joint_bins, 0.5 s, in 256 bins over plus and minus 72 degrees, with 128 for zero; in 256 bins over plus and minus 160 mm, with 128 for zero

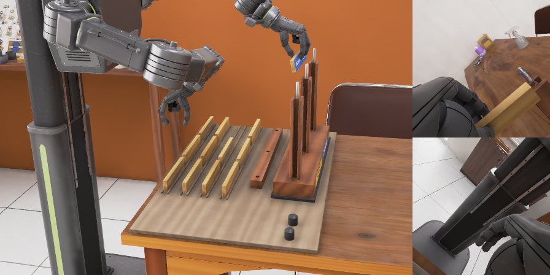R joints 77 19 -103 110 -70 80 85, 274 -14 897, 0 0 -100, -100 -4 0, 43, tips 13 12 104, 19 67 105, 6 68 105, -9 34 56, -18 32 50. L joints 114 35 -119 108 48 -58 91, 600 106 1072, 26 -1 -96, -96 3 -26, 6, tips 12 -28 104, 19 -46 105, 4 -47 105, -9 -36 47, -18 -35 43. Torso joints 751. Base. Camera 828 -1475 1479, -28 88 -38, 96 29 -3

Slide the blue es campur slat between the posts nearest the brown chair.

128 128 128 128 128 128 128 137 128 128 128 128 128 128 128 128 128 128 128 128 128 128 128 126 124 128 117 131 133 124 0 128 128 128 128 128 128 128 128 128 128 128 128 128 128 128 129 128 128 128
